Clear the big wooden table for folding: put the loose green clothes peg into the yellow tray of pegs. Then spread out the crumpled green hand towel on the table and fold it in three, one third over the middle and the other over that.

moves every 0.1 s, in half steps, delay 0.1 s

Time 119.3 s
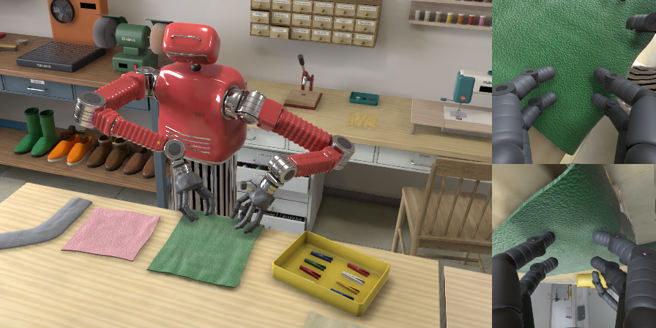C529 R466765632539578451579500562043t519471647i518530647m482529646r482471647e369691681 L500765621443581485475501597044t518530647i518470647m482470646r482531646e589733688

hold
Lm500501501
Rt500499500
hold
Ri500500501
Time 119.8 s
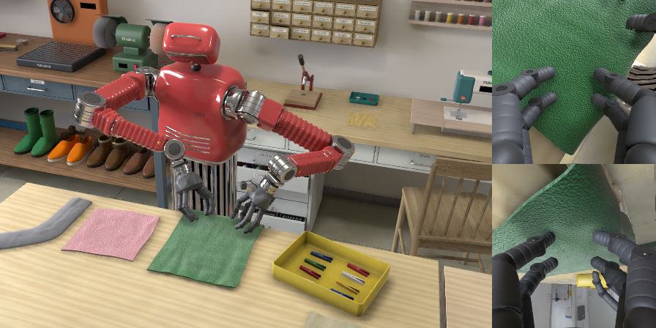C529 R466765632539578451579500562043t519471647i518530647m482529646r482471647e369691681 L500765621443581485475501597044t518530647i518470647m482470647r482531647e589733688

hold
hold
hold
Ri500501500
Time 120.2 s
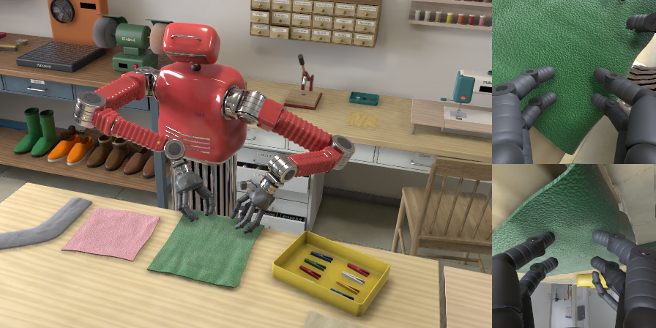C529 R466765632539578451578500562043t518470647i518529647m482529646r482471647e369691681 L500765621443581485475501597044t518530647i518470647m482470647r482531647e589733688

Lm500500499
hold
Rt500501500i500498500m500499500r500502500
R502492500t500505500i500496500m500496500r500504500
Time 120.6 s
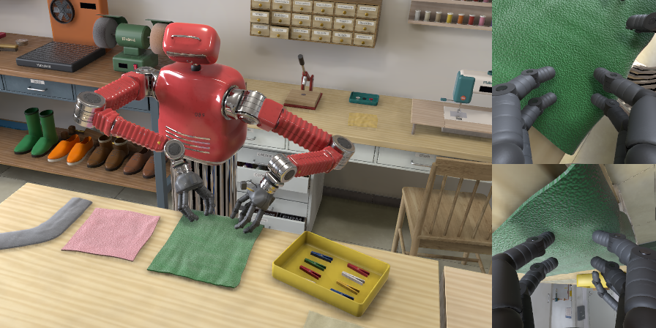C529 R466765632539578451579500562043t518470647i518530647m482529646r482471647e369691681 L500765621443581485475501597044t518530647i518470647m482470646r482531647e589733688

R502482500t500510498i500484496m500485497r500515496e502480500
R500468500502504498500t500521493i500469488m500470489r500530488
R500456500505508494500t500499500i500501500m500501500r500499500
R498458498505512493500m500511504r500489504
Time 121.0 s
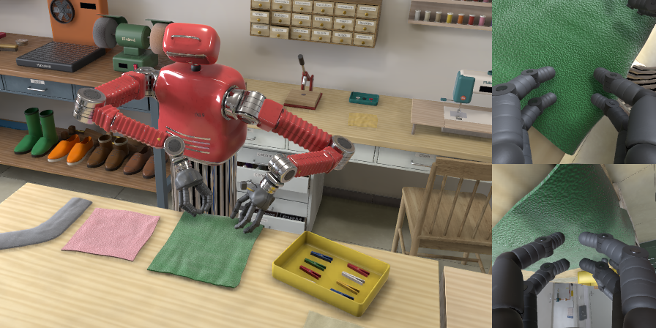C529 R467760632539578451580498560007t518486643i518509641m482509641r482491641e369687682 L500765621443581485475501597044t518530647i518470647m482470646r482531647e589733688

R498476496 Lm500500501
R498492498502504498500r500493502
hold
hold
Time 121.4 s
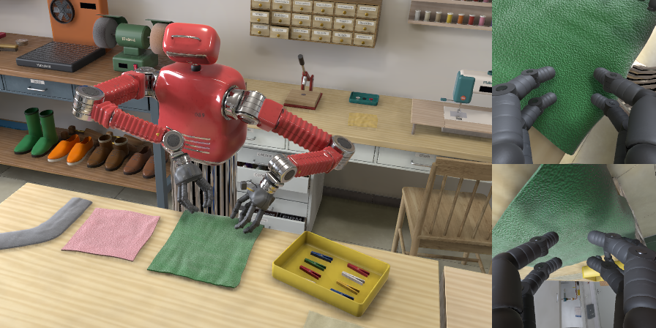C529 R466756632539578451583494556034t518475646i518524646m482525647r482476646e368685682 L500765621443581485475501597044t518530647i518470647m482470647r482531647e589733688

L500498500
hold
hold
hold
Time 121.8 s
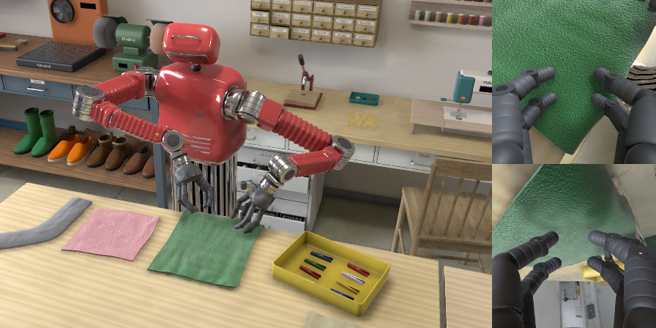C529 R466756632539578451583494556034t518475646i518525646m482525647r482475647e368685682 L500765621443581485475501597044t518530647i518470647m482470647r482531647e589733688

hold
Lm500499500
hold
R500496500500502500500
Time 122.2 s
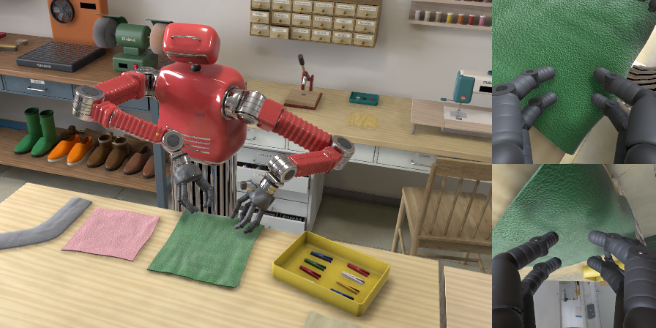C529 R466756632539578451583494556034t518475646i518525646m482525647r482475647e368685682 L500765621443581485475501597044t518530647i518470647m482470647r482531647e589733688

R498494498502506496500
R497490494505514493500
R495486489507522489500
R494484485510528485500
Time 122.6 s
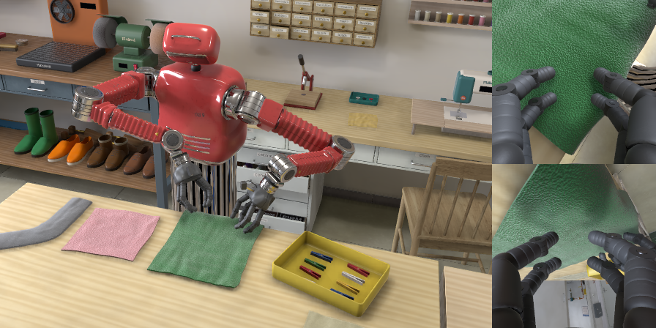C529 R466755631538578450586490550034t518475646i518525646m482525647r482475647e368686683 L500765621443581485475501597044t518530647i518470647m482470647r482531647e589733688

R492482483510530483500
R492482481510532481500
R492484481510534481500
R490486481512534481500
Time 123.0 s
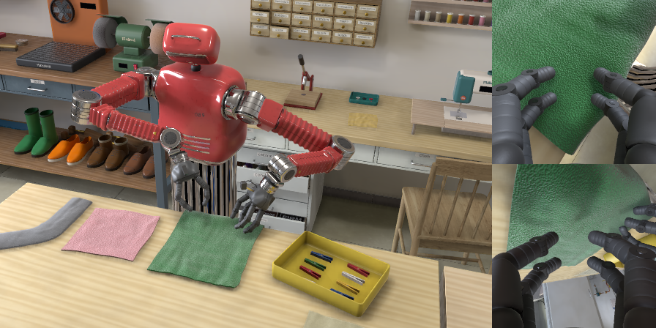C529 R463751626536577447593473524034t518475646i518525646m482525647r482475647e366690683 L500765621443581485475501597044t518530647i518470647m482470647r482531647e589733688

R490486481512532481500
R490488481510532481500
R490490481508532481500
R490492479508532479500 Lm500499499r500499499
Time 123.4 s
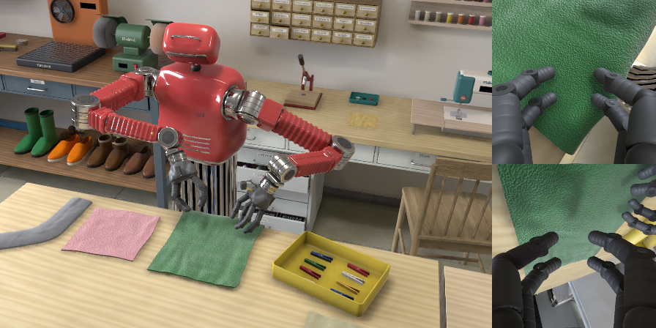C529 R461750622534576445592460502034t518475646i518525646m482525647r482475647e365693683 L500765621443581485475501597044t518530647i518470647m482470647r482531647e589733688

R490492479508532479500e494520503
R490494479508532479500e498518502
R490496479508532479500 Lm500499500
R488498479508532479500
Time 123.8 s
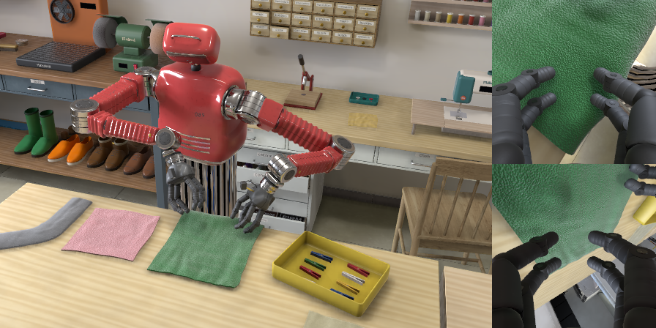C529 R459748618533575442582447478034t518475646i518525646m482525647r482475647e364698684 L500765621443581485475501597044t518530647i518470647m482469646r482530646e589733688

R489500477509532477500 Lm500500501r500500501
R489500477509532477500
R489500477508532479500
R489498477506532479500
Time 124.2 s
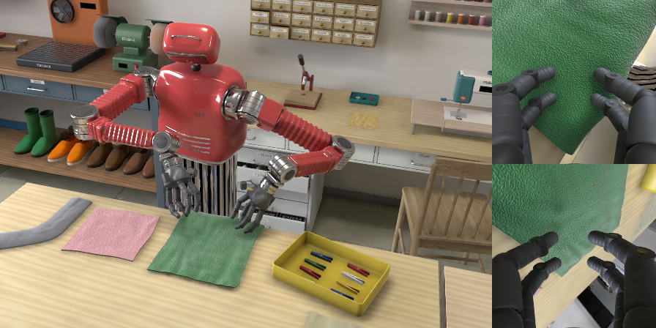C529 R456749612531573439564437456034t518475646i518525646m482525647r482475647e364704684 L500765621443581485475501597044t518530647i518470647m482469646r482530646e589733688

R491500477506532479500 Lr500501500
R491500477509532477500
R491500477507530477500
R490500479505530476500e504522502
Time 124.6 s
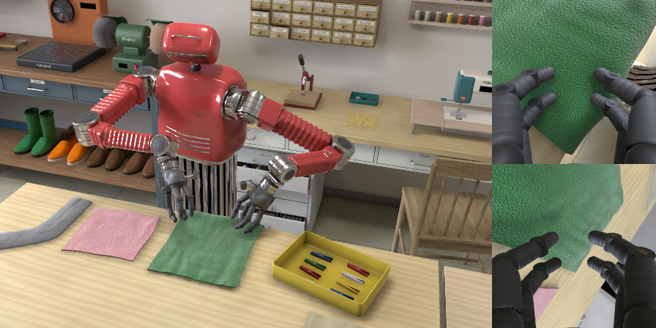C529 R454749606528571436537430439034t518475646i518525646m482525647r482475647e366712685 L500765621443581485475501597044t518530647i518470647m482470647r482530646e589733688

R489498477505530476500
R490498481505526478500 Lr500501501
R495498489504516486500
hold
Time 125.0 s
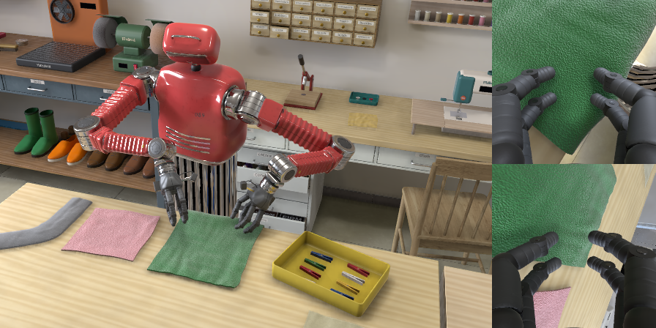C529 R452749602527570433514429431034t518475646i518525646m482525647r482475647e367716685 L500765621443581485475501597044t518530647i518470647m482470647r482530647e589733688

hold
R500498502 Lr500502500
R498498498500504498500
R495498489501514488500
R492498481505524478500
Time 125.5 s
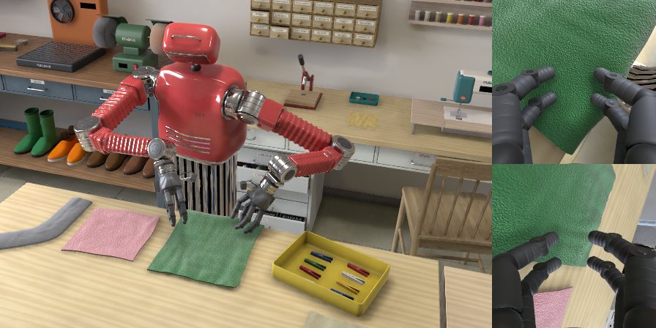C529 R451749602527570433513429431034t518475646i518525646m482525647r482475647e367716685 L500765621443581485475501597044t518530647i518470647m482470647r482530647e589733688

R489500477505530474500
R489500477505532474500
R490500479505530476500
R489500477505530476500
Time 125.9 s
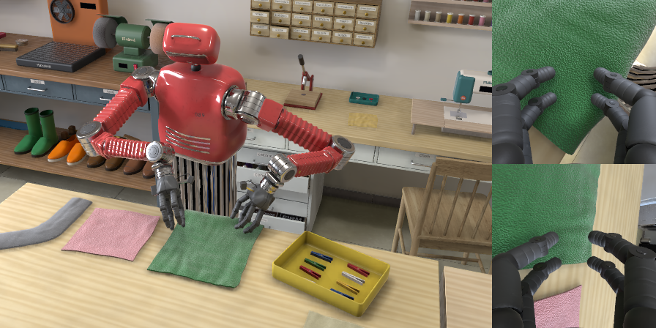C529 R449750597524567430483432429034t518475646i518525646m482525647r482475647e370723686 L500765621443581485475501597044t518530647i518470647m482470647r482531647e589733688

R491500477505530474500
R491498477505530474500e514518502
R488500479505528474500e512518501
R488500479503528472500e512522503
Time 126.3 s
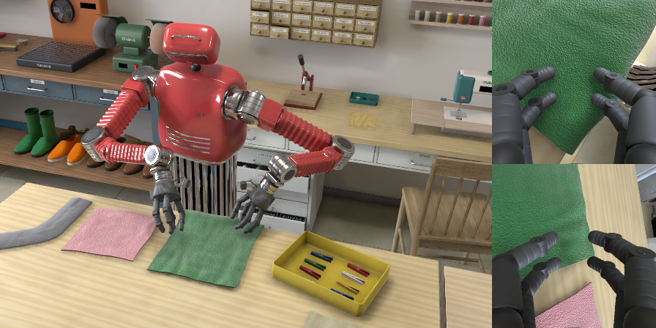C529 R446750591521566428455441433034t518475646i518525646m482525647r482475647e373727686 L500765621443581485475501597044t518530647i518470647m482470647r482531647e589733688

R490500479501528472500 Lr500501500
R490498479501528472500
R490500479503526472500
R488500479503526472500
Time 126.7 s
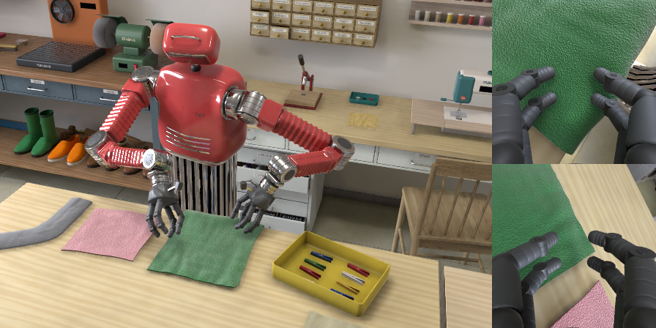C529 R444751587519563425433452443034t518475646i518525646m482525647r482475647e375732687 L500765621443581485475501597044t518530647i518470647m482470647r482531647e589733688

R490498479503528472500
R490498479501528472500
R490500479501528472500
R492504479503526472500
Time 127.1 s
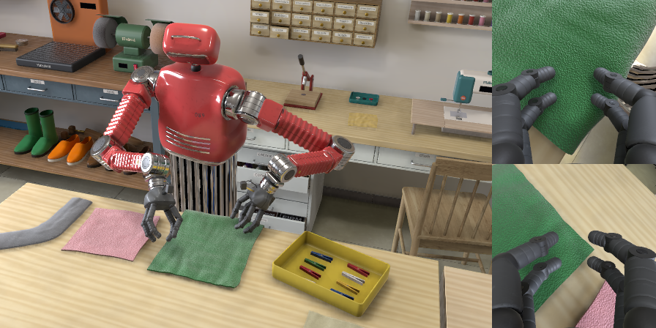C529 R441751582517560422413472460034t518475646i518525646m482525647r482475647e381737688 L500765621443581485475501597044t518530647i518470647m482470647r482531647e589733688

R494504479503526472500e522512501
R495510475501526472500
R498528464501522476500
R501542456500518482500
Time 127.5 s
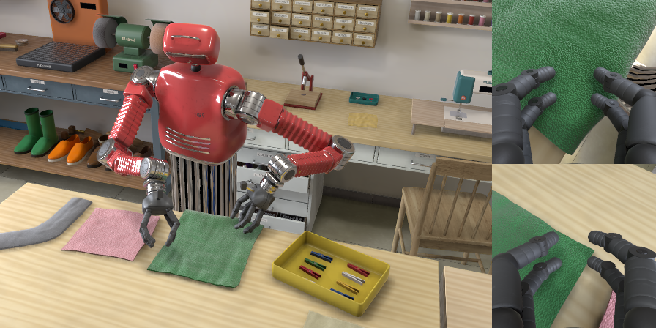C529 R440752577514559420404490475034t518475646i518525646m482525647r482475647e385739688 L500765621443581485475501597044t518530647i518470647m482470647r482531647e589733688

R504544466499512488500 Lm500499500
R504534482499506494500
R501528494
R500522498
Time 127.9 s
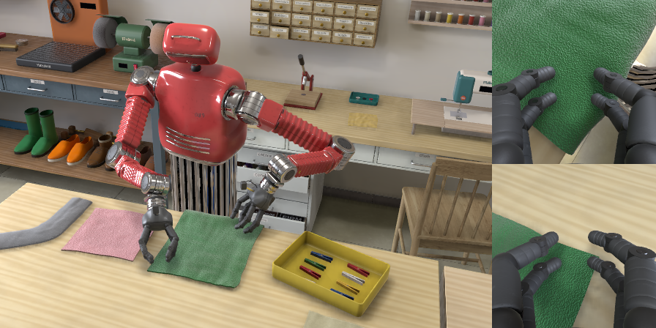C529 R440762570513558419401500484034t518475646i518525646m482525647r482475647e393741688 L500765621443581485475501597044t518530647i518470647m482469647r482531647e589733688

R500512500
hold
hold
hold
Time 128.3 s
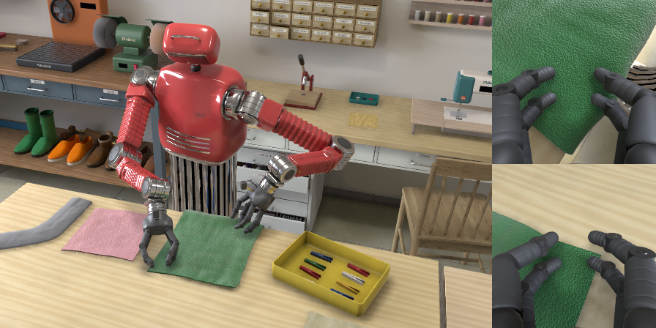C529 R440764569513557419401500485034t518475646i518525646m482525647r482475646e393743688 L500765621443581485475501597044t518530647i518470647m482469647r482531647e589733688

L500482500500498500500
Rm500500499 L500466498500494500500
L498448486500490502500
L496442467500486504500m500501500r500499500
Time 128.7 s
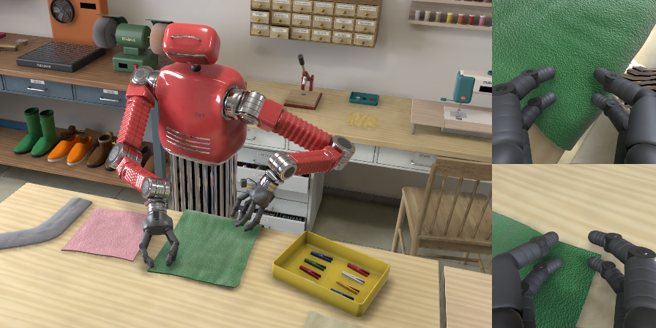C529 R440764569513557419401500485034t518475646i518525646m482525647r482475646e393743688 L500762621444581484473501596044t518530647i518470647m482469647r482531647e589733688

L491458441498486502500
L487480418498484502500
Rr500499501 L485498406500484502500e498452429
Rm500500501 L485504406500486504500e496444431
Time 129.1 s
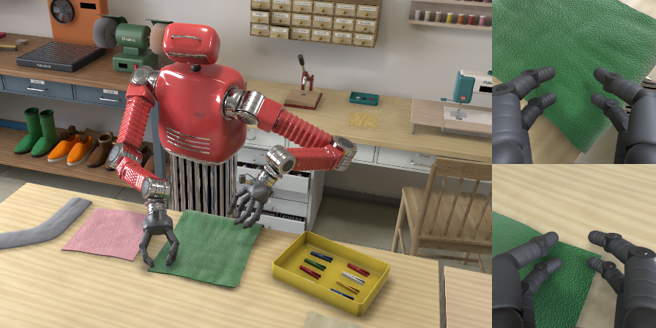C529 R440764569513557419401500485034t518475646i518525646m482525646r482475646e393743688 L498753609444580477463501593044t518530647i518470647m482470647r482531647e589727676

L485506406498486504500e492438433
Rr500498501 L484506408498486502500e488428432
L484506408498486502500e484406430
L487508406498484504500e472384426
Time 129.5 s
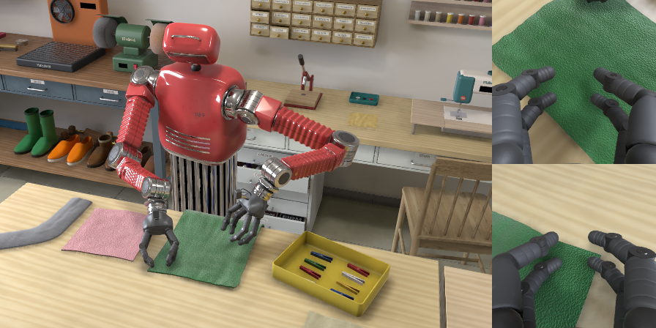C529 R440764569513557419401500484034t518475646i518525646m482525647r482475647e393742688 L494755586446579471453500588044t518530647i518470647m482470647r482530647e585707657

Rr500498500 L487508404498484504500e457368423
L489506406498486502500e440380425
L488506416498486502500
L488506426498488502500
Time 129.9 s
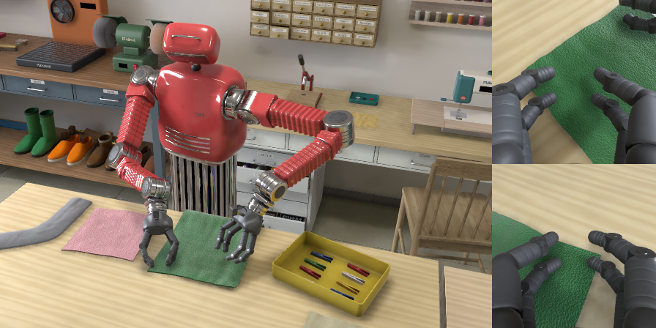C529 R440764569513557419401500484034t518475646i518525646m482525647r482475646e393742688 L491757566448578465444500583044t518530647i518470647m482470647r482530647e574683642

Rr500498501 L491504443498492502500
L494502461498494502500
Rm500501500 L498500480
hold
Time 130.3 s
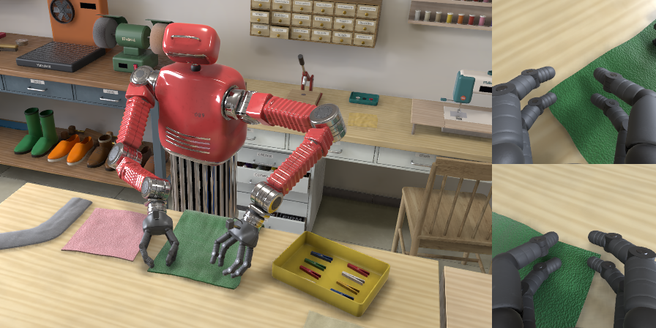C529 R440764569513557419401500485034t518475646i518525646m482525647r482475646e393742688 L488758555449577461439500579044t518530647i518470647m482470647r482530647e567680636

hold
L500498502
L500500502t500498500i500502500m500502500r500498500
L496508502t500495500i500505500m500505500r500495500
L494516501t500492498i500511498m500511498r500489498
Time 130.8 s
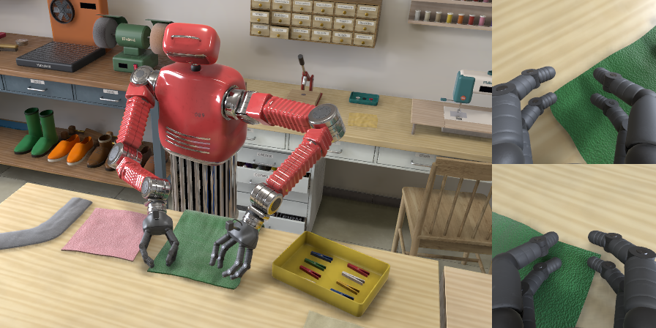C529 R440764569513557419401500484034t518475646i518525646m482525647r482475647e393742688 L488759555449576460439500579040t518528647i518472647m482472647r482529647e566680635

L494520499t500499500i500501500m500501500r500499500
Rr500497501 L494522499t500497499i500503499m500503499r500496499
L496522500t500501501i500498501m500498501r500502501
L498520500
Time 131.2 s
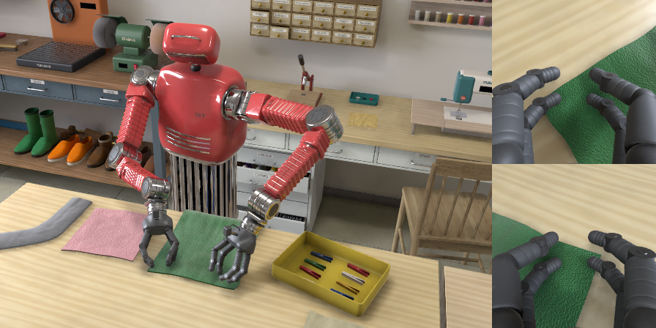C529 R440764569513557419401500484034t518475646i518525646m482525647r482475647e393742688 L487763554449576461439500579032t518524646i518476646m482476646r482524646e564680634

L500510500
hold
Lm500499500r500502500
hold
Re494496497
